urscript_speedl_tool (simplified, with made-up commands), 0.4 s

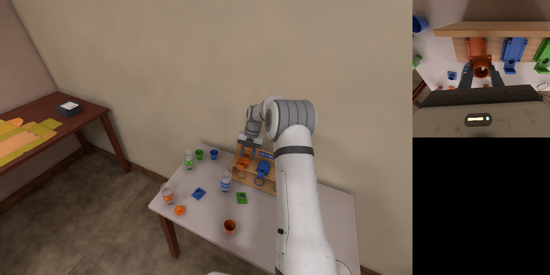R 199 667 642, -7 98 -17, 93 0 -37, 38. Base. Camera 856, 0 65 76, 100 0 0

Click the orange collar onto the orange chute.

speedl(in_tool([0.047, -0.019, 0.026, 0.04, 0.00, 0.18]), a=5)
rq_move(254)
set_base([0.000, 0.000, 0.000])
